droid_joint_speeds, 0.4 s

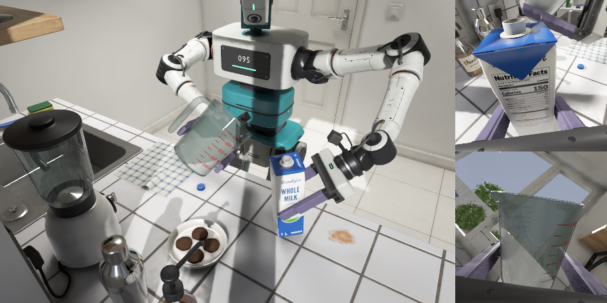R joints 93 -11 -116 72 -22 -73 -95, 642 191 276, 87 33 37, 5 -80 60, 108. L joints -36 122 6 85 7 46 -92, 557 362 127, 48 -64 -60, -77 -63 5, 66. Torso joints 377. Camera 1109 589 693, -67 -47 -57, -56 83 -2

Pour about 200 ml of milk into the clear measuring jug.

[0.01, 0.00, 0.00, 0.01, 0.00, 0.00, 0.00, 0.21, 0.12, 0.27, -0.06, 0.29, -0.06, 0.08, 0.13, 0.52, -0.003]
